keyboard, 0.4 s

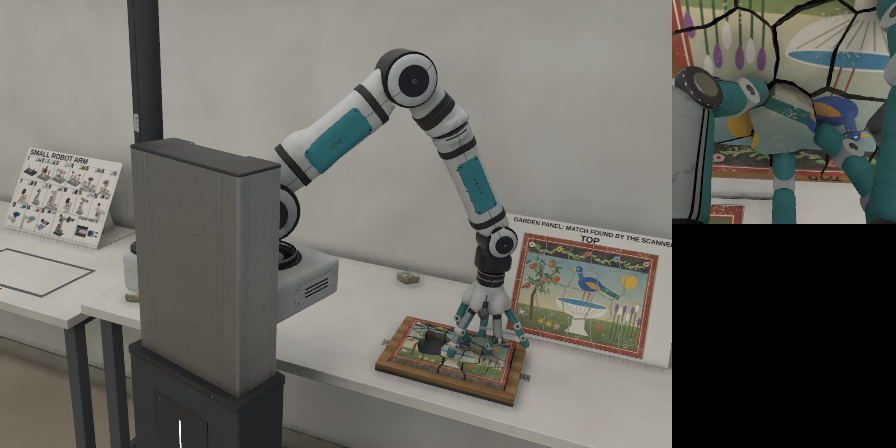R 367 699 1226, 0 100 1, -31 -1 95, 48, tips 0 -32 147, 89 -29 145, 18 25 147, -19 26 147, -96 -32 142. Base. Camera 746, 2 33 94, 100 -5 0

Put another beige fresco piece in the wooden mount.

> z7 thumb 0 -5 0 index 10 -4 -6 middle 4 3 0 ring -2 2 0 little -8 -3 -6
